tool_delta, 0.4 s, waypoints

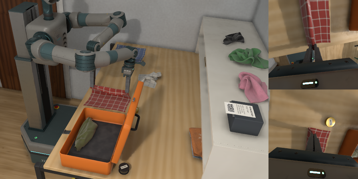R 17 986 1401, -3 99 -15, -18 -15 -97, 2. L -213 985 1443, -3 99 -16, -18 -16 -97, 10. Base. Camera 1068, 4 57 82, 100 -6 0

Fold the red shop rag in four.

R500523521482500500498 L499523521481500501495 B500500500
